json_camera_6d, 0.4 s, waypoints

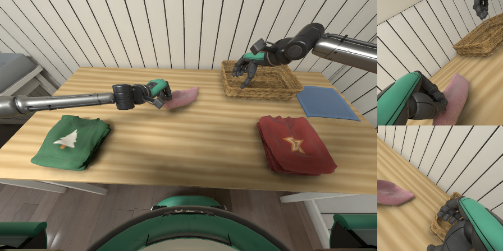R 207 -188 511, -16 51 85, -21 -86 48, 57, tips 15 11 125, 21 82 125, 4 83 125, -13 84 122, -28 85 109. L -89 -123 562, 25 27 93, -36 92 -17, 0, tips 13 -44 125, 21 -49 125, 1 -52 127, -13 -47 122, -27 -49 110. Base. Head 0 49. Camera 500, 0 -57 -82
{"right": {"position": [0.207, -0.188, 0.511], "rotation": [-0.965, 0.097, -0.243, -0.206, -0.856, 0.475], "gripper": 0.057, "thumb": [0.015, 0.011, 0.125], "index": [0.021, 0.082, 0.125], "middle": [0.004, 0.083, 0.125], "ring": [-0.013, 0.084, 0.122], "little": [-0.028, 0.085, 0.109]}, "left": {"position": [-0.089, -0.123, 0.562], "rotation": [0.899, 0.293, -0.327, -0.360, 0.918, -0.168], "gripper": 0.000, "thumb": [0.013, -0.044, 0.125], "index": [0.021, -0.049, 0.125], "middle": [0.001, -0.052, 0.127], "ring": [-0.013, -0.047, 0.122], "little": [-0.027, -0.049, 0.110]}, "base": [0.000, 0.000, 0.000], "head": [-0.001, 0.849]}

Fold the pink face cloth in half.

{"right": {"position": [0.207, -0.188, 0.511], "rotation": [-0.965, 0.097, -0.243, -0.206, -0.856, 0.475], "gripper": 0.057, "thumb": [0.015, 0.011, 0.125], "index": [0.021, 0.082, 0.125], "middle": [0.004, 0.082, 0.125], "ring": [-0.013, 0.083, 0.122], "little": [-0.028, 0.085, 0.109]}, "left": {"position": [-0.100, -0.081, 0.563], "rotation": [0.898, 0.295, -0.325, -0.370, 0.907, -0.200], "gripper": 0.000, "thumb": [0.020, -0.079, 0.105], "index": [0.019, -0.031, 0.116], "middle": [0.005, -0.038, 0.119], "ring": [-0.013, -0.047, 0.122], "little": [-0.027, -0.049, 0.109]}, "base": [0.000, 0.000, 0.000], "head": [-0.001, 0.848]}
